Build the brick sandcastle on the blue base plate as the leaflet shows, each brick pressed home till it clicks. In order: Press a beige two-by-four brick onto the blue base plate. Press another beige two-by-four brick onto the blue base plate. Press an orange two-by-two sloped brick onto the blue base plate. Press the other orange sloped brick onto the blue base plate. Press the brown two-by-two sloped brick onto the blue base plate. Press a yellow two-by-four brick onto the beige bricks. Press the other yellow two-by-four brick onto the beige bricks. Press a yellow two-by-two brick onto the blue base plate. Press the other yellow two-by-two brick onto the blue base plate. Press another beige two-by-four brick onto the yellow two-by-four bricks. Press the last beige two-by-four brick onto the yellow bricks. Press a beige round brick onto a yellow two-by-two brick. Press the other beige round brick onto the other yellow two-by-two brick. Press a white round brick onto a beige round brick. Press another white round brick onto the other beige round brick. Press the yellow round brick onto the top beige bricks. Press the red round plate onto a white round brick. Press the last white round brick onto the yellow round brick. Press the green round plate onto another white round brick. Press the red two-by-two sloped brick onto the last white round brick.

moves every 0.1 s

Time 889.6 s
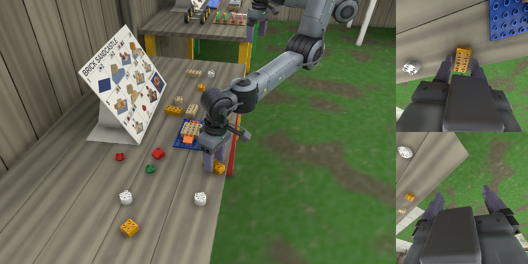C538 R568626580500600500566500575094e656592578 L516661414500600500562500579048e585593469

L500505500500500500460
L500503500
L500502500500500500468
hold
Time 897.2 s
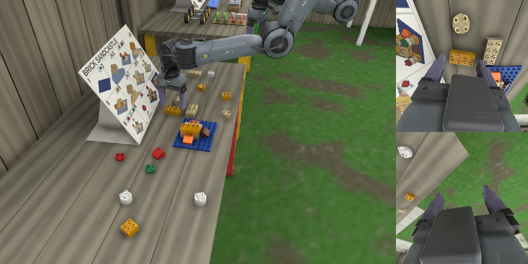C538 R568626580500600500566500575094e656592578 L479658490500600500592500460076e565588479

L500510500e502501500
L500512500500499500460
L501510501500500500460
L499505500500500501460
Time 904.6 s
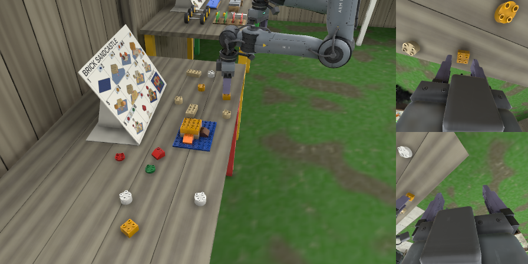C538 R568626580500600500566500575094e656592578 L533656517500600500504500600048e613594476

L502506502500498500500
hold
hold
hold
hold
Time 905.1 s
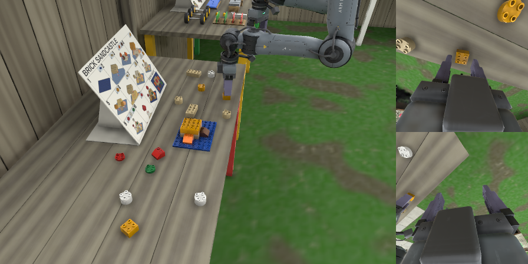C538 R568626580500600500566500575094e656592578 L533657517500600500502500600048e613594476

L500503500
L501506499
L501510499
L500513500500500500460
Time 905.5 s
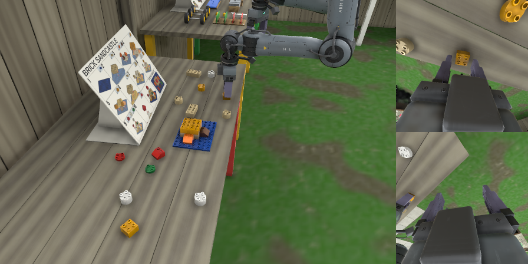C538 R568626580500600500566500575094e656592578 L533660517500600500502500600048e613594476

L500510500500500500460
L500505500500500500460
L500503500
L499502500500500500466
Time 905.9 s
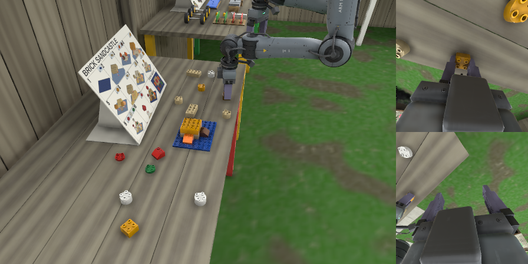C538 R568626580500600500566500575094e656592578 L533663517500600500502500600031e613594477

hold
hold
hold
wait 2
L500491497
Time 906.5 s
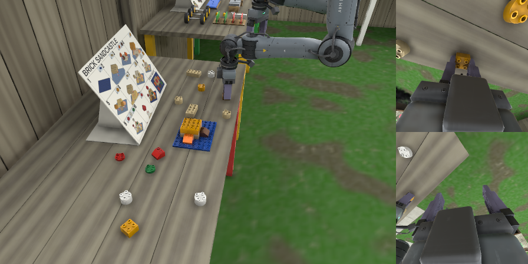C538 R568626580500600500566500575094e656592578 L533663517500600500502500600031e613594477

L498479492
L492469478500502500500
L486466464500504500500
L481476453500505500500
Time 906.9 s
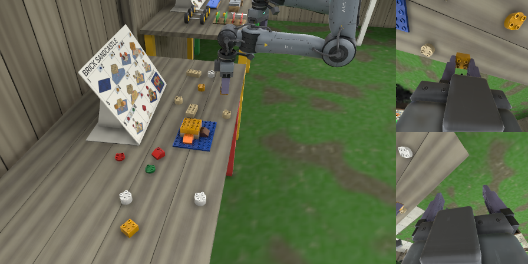C538 R568626580500600500566500575094e656592578 L529649505500600501506499600031e615594477

L478490446500505500500
L478498442499506500500
L478500442499506500500
L478500444499505500500
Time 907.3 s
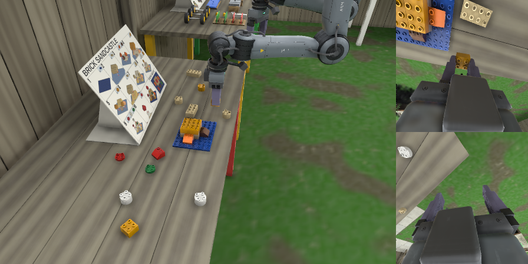C538 R568626580500600500566500575094e656592578 L519648480500600501515499599031e611595484

L480500450499505500500
L485500463499504500500
L491502477
L496511489500501501500
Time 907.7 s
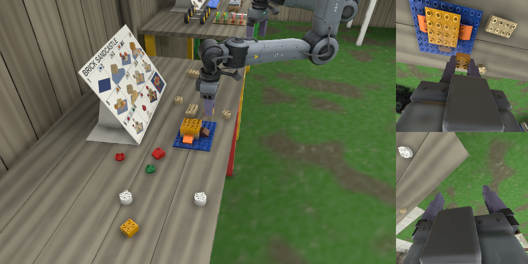C538 R568626580500600500566500575094e656592578 L513649465500600500520500598031e602596484

L498520497
L500524501
L500522501499500500500
L500514500
